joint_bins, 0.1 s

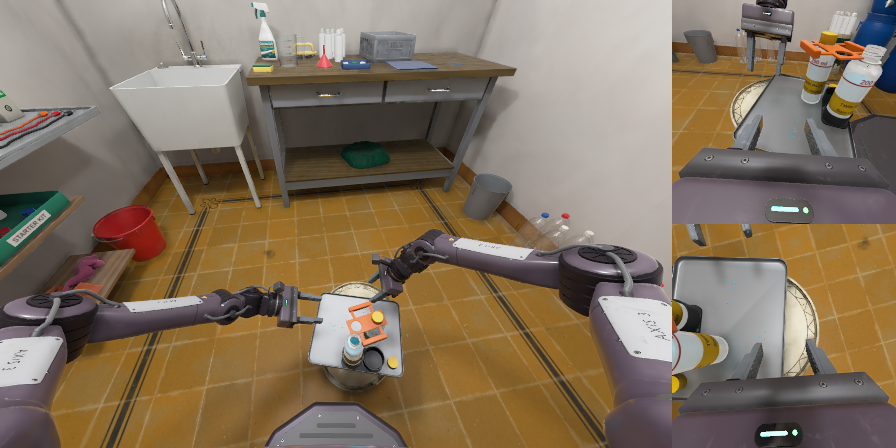R joints 75 37 -110 76 -39 15 -138, 529 -122 459, 3 47 -88, 100 -1 2, 61. L joints 59 45 -112 81 4 36 -131, 456 58 469, 9 -92 -39, -100 -9 0, 61. Torso joints 435. Base. Camera 137 1 1150, 72 0 -70, 0 -100 0

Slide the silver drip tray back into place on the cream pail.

119 123 133 119 138 132 131 142 128 128 128 128 128 128 128 140 128 128 128 128
